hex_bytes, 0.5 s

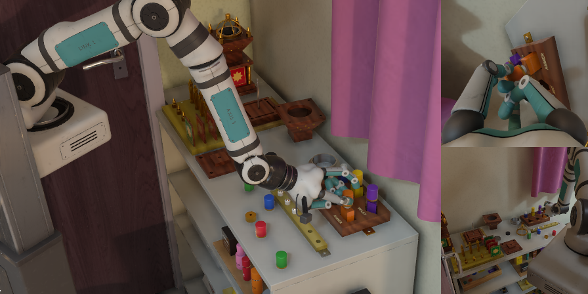R 210 1029 1296, 84 53 13, -30 26 92, 20, tips 0 -16 146, -22 7 87, -9 -14 111, -12 18 149, -39 -13 146. Base. Camera 1115, -4 55 83, 100 8 0

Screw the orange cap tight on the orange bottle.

7F982A800C57967ADEF81800800800800800800800800800800800800800800800800800800
